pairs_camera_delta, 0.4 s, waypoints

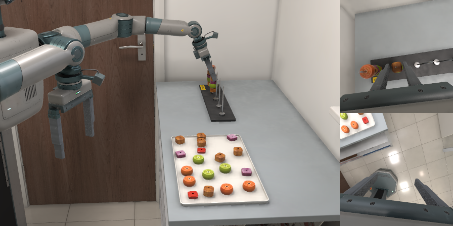R -260 81 1207, 0 91 41, -41 37 -83, 128. L 217 -180 2163, 40 82 40, 6 41 -91, 46. Base. Camera 1644, 0 -91 -41

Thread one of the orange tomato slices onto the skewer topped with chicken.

R: position x=+0 y=+0 z=+0 rotation rx=+0.1 ry=+0.0 rz=+0.0 | L: position x=-10 y=-14 z=-10 | base forward=+0 left=+0 turn_left=+0.0
